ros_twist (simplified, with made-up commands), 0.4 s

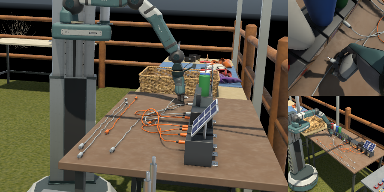R 212 592 26, -54 30 -79, 76 -23 -60, 0, tips 17 36 105, 19 57 107, 7 44 63. Base. Camera 2352 84 498, -97 13 -21, 13 99 4

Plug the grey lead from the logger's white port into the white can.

twist: {linear: {x: 0.008, y: 0.030, z: -0.010}, angular: {x: 0.00, y: 0.00, z: 0.00}}
gripper: {position: 0.000}
thumb: {thumb_x: 0.000, thumb_y: 0.000, thumb_z: 0.000}
index: {index_x: 0.000, index_y: 0.000, index_z: 0.000}
middle: {middle_x: 0.000, middle_y: 0.000, middle_z: 0.000}
cmd_vel: {linear: {x: 0.000, y: 0.000}, angular: {z: 0.000}}
